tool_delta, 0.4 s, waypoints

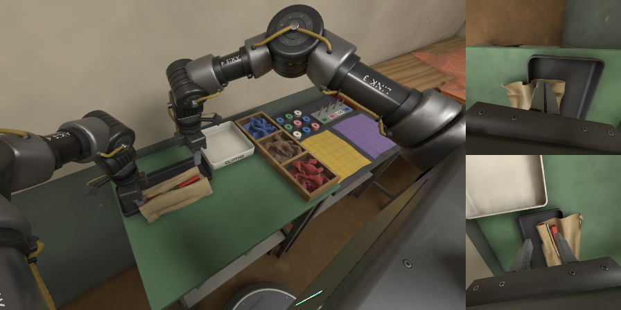R -106 518 463, 0 100 0, 56 0 -83, 44. L -264 590 335, 0 100 -1, -36 1 93, 2. Base. Camera 615, 3 74 67, 100 -5 0

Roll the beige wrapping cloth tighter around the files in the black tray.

L500501494500500499503
